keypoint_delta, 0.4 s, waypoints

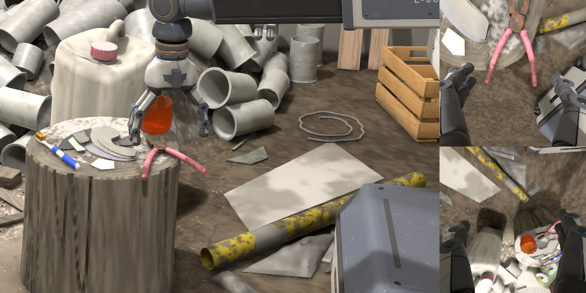R 113 357 1463, 0 100 0, -12 0 -99, 126, tips 0 -75 146, 12 74 147, -12 74 147. L -69 519 1258, -1 100 0, 95 0 33, 115, tips 0 67 145, 12 -65 147, -12 -65 147. Camera 890, 2 40 92, 100 -5 0

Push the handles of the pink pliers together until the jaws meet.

R500500500 L499505501506500499496500502t500500500i500499499m500499499
